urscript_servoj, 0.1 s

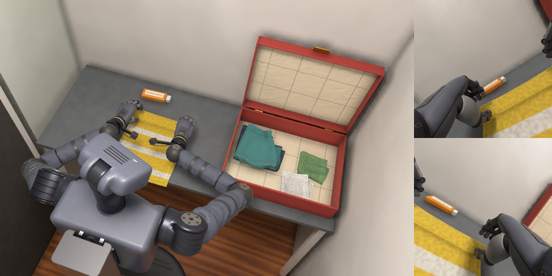R joints 56 24 -83 100 -13 -68 91, 620 -10 57, 55 13 -82, 83 1 56, 31, tips 15 24 124, 21 70 126, 4 70 126, -12 71 122, -28 73 109. L joints 23 41 -39 109 -6 -45 62, 619 199 56, 56 -12 -82, -83 -1 -56, 31, tips 15 -24 124, 21 -70 125, 4 -69 125, -13 -70 122, -27 -73 109. Torso joints 653. Base. Camera -316 -332 1484, 54 12 -83, 31 -95 7
servoj([0.9761, 0.4254, -1.4559, 1.7434, -0.2198, -1.1953, 1.5943]) # right
rq_move(173) # right
set_thumb([0.015, 0.024, 0.124]) # right
set_index([0.021, 0.070, 0.126]) # right
set_middle([0.004, 0.070, 0.126]) # right
set_ring([-0.012, 0.071, 0.122]) # right
set_little([-0.028, 0.073, 0.109]) # right
servoj([0.4101, 0.7186, -0.6890, 1.8940, -0.1069, -0.7866, 1.0888]) # left
rq_move(174) # left
set_thumb([0.015, -0.024, 0.124]) # left
set_index([0.021, -0.070, 0.125]) # left
set_middle([0.004, -0.069, 0.125]) # left
set_ring([-0.013, -0.070, 0.122]) # left
set_little([-0.027, -0.073, 0.109]) # left
set_torso([0.653])
set_base([0.000, 0.000, 0.0000])

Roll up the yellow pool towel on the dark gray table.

servoj([1.0541, 0.4151, -1.4218, 1.7221, 0.0338, -1.2040, 1.4957]) # right
rq_move(172) # right
set_middle([0.004, 0.070, 0.125]) # right
set_ring([-0.012, 0.071, 0.121]) # right
servoj([0.5545, 0.7405, -0.7439, 1.8757, 0.1556, -0.9192, 0.9862]) # left
set_middle([0.004, -0.070, 0.125]) # left
set_base([0.000, 0.000, -0.0002])
